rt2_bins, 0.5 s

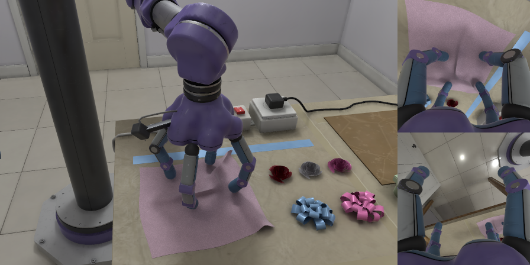R 708 -204 930, 0 0 -100, -21 98 0, 195, tips 0 -110 179, 109 0 179, 0 109 179, -109 0 179. L 670 213 766, 1 0 -100, -61 -79 -1, 103, tips 0 61 179, 60 0 179, 0 -61 179, -61 0 179. Camera 1118 30 1217, -76 30 -58, 36 93 0

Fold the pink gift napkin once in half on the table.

0 128 128 128 128 128 128 0 128 128 128 128 128 128 128 128 128 128 128 128 128 128 122 128 128 126 118 128 130 129 131 128 129 128 126 128 126 128 128
